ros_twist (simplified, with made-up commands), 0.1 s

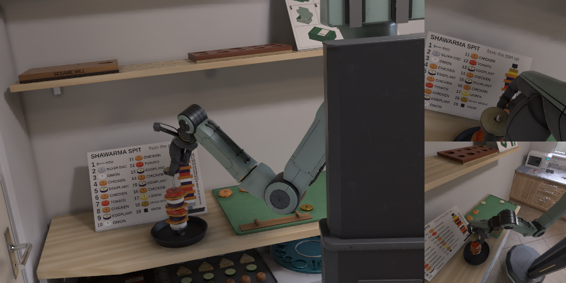R 359 568 1117, -1 36 -93, 100 10 3, 30, tips 22 23 133, 21 90 134, 8 54 76, -13 51 68. Base. Camera -1034 226 1617, 95 13 -28, 11 -99 -9

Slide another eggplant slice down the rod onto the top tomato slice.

twist: {linear: {x: -0.001, y: -0.003, z: -0.143}, angular: {x: 0.00, y: 0.00, z: 0.00}}
gripper: {position: 0.027}
thumb: {thumb_x: 0.000, thumb_y: 0.000, thumb_z: 0.000}
index: {index_x: 0.000, index_y: 0.000, index_z: 0.000}
middle: {middle_x: 0.000, middle_y: 0.000, middle_z: 0.000}
ring: {ring_x: 0.000, ring_y: 0.000, ring_z: 0.000}
cmd_vel: {linear: {x: 0.000, y: 0.000}, angular: {z: 0.00}}
